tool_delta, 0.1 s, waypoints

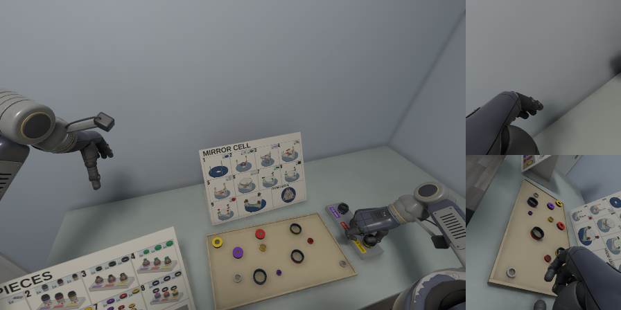R 407 624 335, 0 100 0, -99 0 11, 16, tips 17 25 106, 17 69 108, 6 44 74, -10 40 66, -22 38 59. L -332 352 382, 0 100 0, 24 0 -97, 96, tips 15 12 123, 21 -106 124, 4 -106 125, -13 -107 122, -28 -104 102. Base. Camera 716, 0 63 78, 100 0 0

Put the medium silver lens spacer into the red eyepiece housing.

R529528515500500493499t500500500i500500500m500500500r500500500l500500499 L499501500500500500500 B500500500
